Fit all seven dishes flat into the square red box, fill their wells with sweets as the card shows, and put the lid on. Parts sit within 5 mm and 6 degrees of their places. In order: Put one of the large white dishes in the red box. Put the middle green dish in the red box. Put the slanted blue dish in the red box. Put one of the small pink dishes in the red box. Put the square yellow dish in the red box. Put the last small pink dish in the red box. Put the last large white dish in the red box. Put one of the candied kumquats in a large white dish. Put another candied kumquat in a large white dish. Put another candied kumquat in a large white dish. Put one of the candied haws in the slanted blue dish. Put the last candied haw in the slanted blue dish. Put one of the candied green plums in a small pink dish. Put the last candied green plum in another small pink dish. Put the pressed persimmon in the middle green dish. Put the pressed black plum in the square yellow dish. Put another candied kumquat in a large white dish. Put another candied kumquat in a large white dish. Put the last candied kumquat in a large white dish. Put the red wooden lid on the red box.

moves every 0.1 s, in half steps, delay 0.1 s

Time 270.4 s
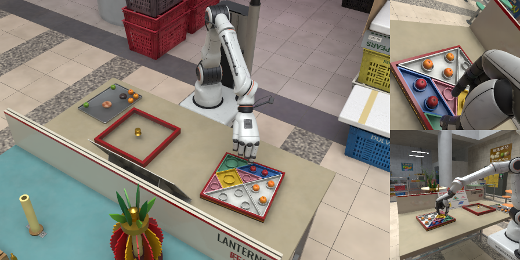C541 R563811574500600499502499400026t522534677i522599678m509562604r486558592l470556583e531715700

R395500560502522502500
R391500562502524502500m500500501
R389500564502524502500
R389500564502524502500
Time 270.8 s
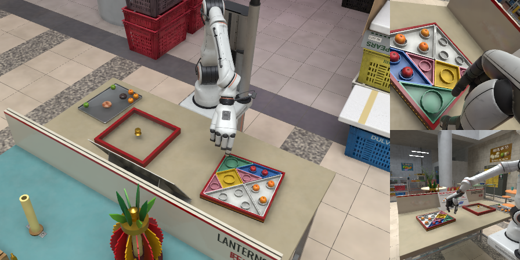C541 R541811586501600499486499401026t522533677i522600678m509562605r486558593l470556584e526714715

R391500562502522502500
R393500560502522502500
R391500562502524504500
R389500564502524504500
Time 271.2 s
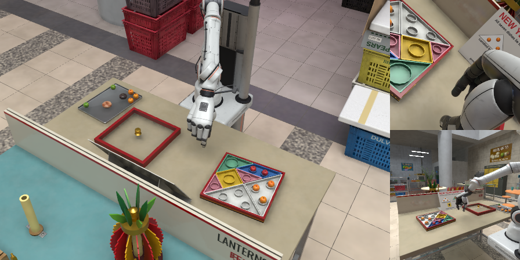C541 R517811599502600499469499405026t522533677i522600678m509562605r486558593l470556584e526714729

R389500562502524504500
R389500562504524502500
R389502562504524502500
R389500562502524504500
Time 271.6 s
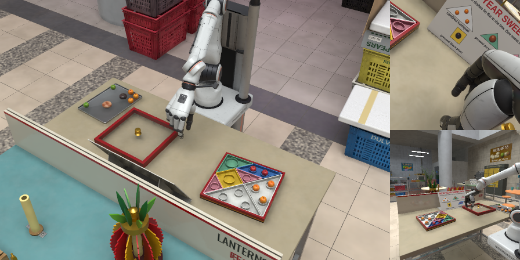C541 R493811612502600499453500412026t522533677i522600678m509562605r486558593l470556584e532716738

R389502564502524504500
R389500562502524504500
R389500562504524504500
R391500562504524504500
